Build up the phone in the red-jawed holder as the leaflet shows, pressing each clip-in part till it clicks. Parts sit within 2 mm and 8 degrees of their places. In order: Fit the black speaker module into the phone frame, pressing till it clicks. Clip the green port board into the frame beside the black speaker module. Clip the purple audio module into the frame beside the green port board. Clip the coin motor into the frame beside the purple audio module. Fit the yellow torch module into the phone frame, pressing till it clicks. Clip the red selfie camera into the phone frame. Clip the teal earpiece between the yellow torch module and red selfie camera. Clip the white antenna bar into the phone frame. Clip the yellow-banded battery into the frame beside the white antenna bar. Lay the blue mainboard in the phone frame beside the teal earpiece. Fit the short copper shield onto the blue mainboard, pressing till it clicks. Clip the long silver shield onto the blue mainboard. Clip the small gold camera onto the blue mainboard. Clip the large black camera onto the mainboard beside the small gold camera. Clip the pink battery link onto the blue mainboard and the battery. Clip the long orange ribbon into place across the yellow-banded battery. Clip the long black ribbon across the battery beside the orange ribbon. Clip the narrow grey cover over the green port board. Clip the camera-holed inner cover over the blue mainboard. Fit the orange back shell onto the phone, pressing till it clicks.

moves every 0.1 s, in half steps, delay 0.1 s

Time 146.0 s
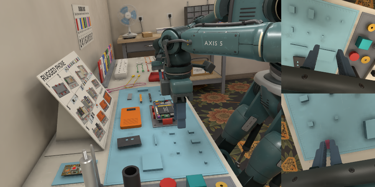C521 R523598535501597475400501498010e586529585 L519575383500600500501500400040e571517329

R499444453
R497460419
R497486394
R495500380
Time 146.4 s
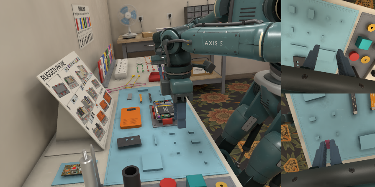C521 R522590519501597476400501498010e579534581 L519575383500600500501500400040e571517329

R495500380
R495498380
R496498379
R495500380
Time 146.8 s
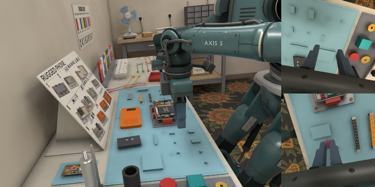C521 R521590493502597476400501498010e564547567 L519575383500600500501500400040e571517329

R495500380
R495498380
R495500387
R497510413
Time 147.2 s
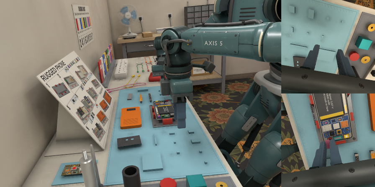C521 R520590467501597476400501498010e551554546 L519575383500600500501500400040e571517329

R499518445
R499514477
R500506494
hold
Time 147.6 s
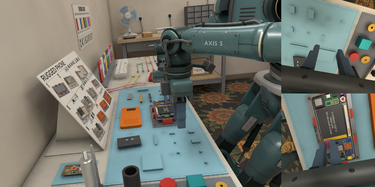C521 R520592460501597476400501498010e549556540 L519575383500600500501500400040e571517329

hold
R500504500
R499510497500498500500
R499510497
R501506498
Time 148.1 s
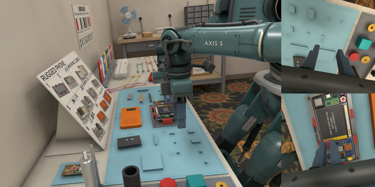C521 R520594459501597476400501497010e549556540 L519575383500600500501500400040e571517329

R500506500
R500506500
R500504500
R500504500
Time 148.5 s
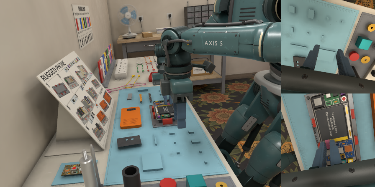C521 R520595459501597476400501497010e549556540 L519575383500600500501500400040e571517329

hold
R499502502500500500504
hold
hold
hold
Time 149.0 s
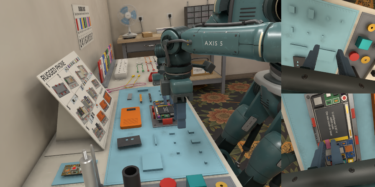C521 R520595460502597476400501497013e549556540 L519575383500600500501500400040e571517329

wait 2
R500490500
R500484500502500501486
R500490500515500501500
R500500500525502500500
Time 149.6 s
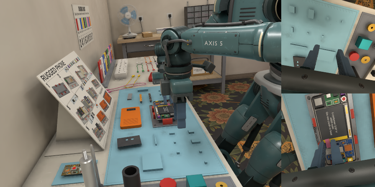C521 R520593460501597476400501497010e549556540 L519575383500600500501500400040e571517329

R499502502531502502500
R499502502531500502500e469478460
R499502502519500500500e476476477
R500504500
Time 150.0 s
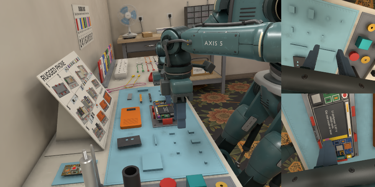C521 R520594460500600499400500498000e541551531 L519575383500600500501500400040e571517329

hold
R500504500500500500500e495494503
Re495494503
R499502502
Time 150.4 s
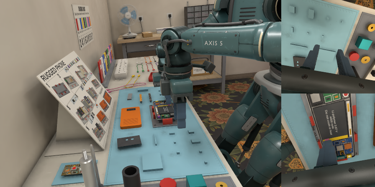C521 R520595460500600500400500498000e541550531 L519575383500600500501500400040e571517329

R502504501
R500504500
hold
hold
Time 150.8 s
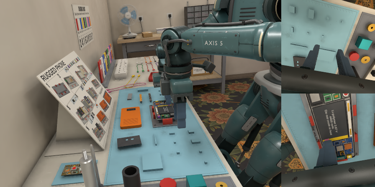C521 R520595460501600500400501498000e541550532 L519575383500600500501500400040e571517329

R500496500
R497486503500496500500
R483476520500476500500
R468474540499450502540
R453482558499432502540
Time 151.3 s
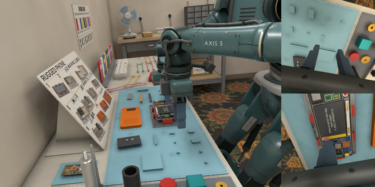C521 R517591463500600500401500485000e539546535 L519575383500600500501500400040e571517329

R445494570500422500540
R441500575500416500540
R440500575500416500540
R440500575500416500540
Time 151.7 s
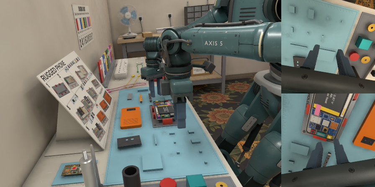C521 R505590478500600500426500432035e540538546 L519575383500600500501500400040e571517329

R441500575500416500540
R441504575500416500540
R445510570500420500540
R463526547501442503540
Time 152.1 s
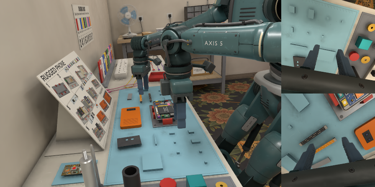C521 R493591495501600500479500402071e541532552 L519575383500600500501500400040e571517329

R483536520501468503534
R497526503500486500500
hold
R500500500
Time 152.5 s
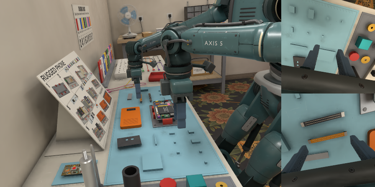C521 R489596499501600500501500400103e541533552 L519575383500600500501500400040e571517329

hold
R500502500
R500514500
R500524500502500501500
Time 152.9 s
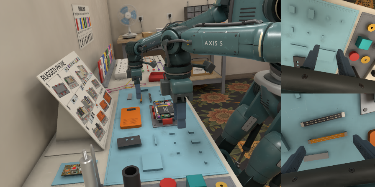C521 R489597499501600500501500400110e541533552 L519575383500600500501500400040e571517329

R500524500
R500516500
hold
hold
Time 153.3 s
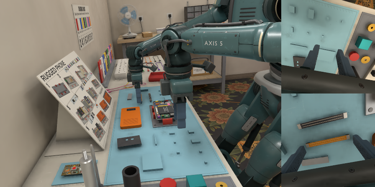C521 R489601499500600501502501400110e541535551 L519575383500600500501500400040e571517329

R500500500500500500486
hold
hold
hold
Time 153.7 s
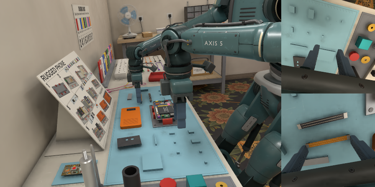C521 R489601499500600501502501400098e541535551 L519575383500600500501500400040e571517329

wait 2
R500490500
R500478500
R505458491
R512444477
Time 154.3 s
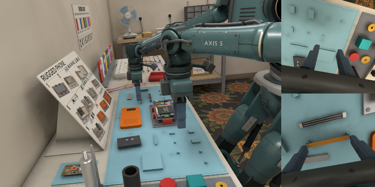C521 R490596498500600501502501400098e541533552 L519575383500600500501500400040e571517329

R523456444e486498479
R535480413
R541496400
R541498400
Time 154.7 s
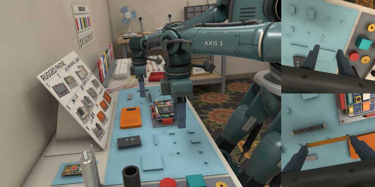C521 R496590482500600501501501400098e537534545 L519575383500600500501500400040e571517329

R541500400498498499500
R541500400
R542502398
R538502403
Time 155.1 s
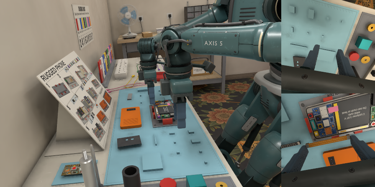C521 R504590463500600500502500400098e534535534 L519575383500600500501500400040e571517329

R529512432
R517520461
R506516483
hold
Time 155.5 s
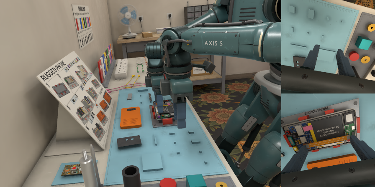C521 R509593450500600500502500400098e532538521 L519575383500600500501500400040e571517329

R500500500
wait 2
R500504500
R500508500
R499510502
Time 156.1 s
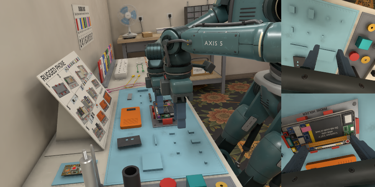C521 R509593450500600500502500400098e532538521 L519575383500600500501500400040e571517329

R500508500
R500506500
R500504500500502500504
hold
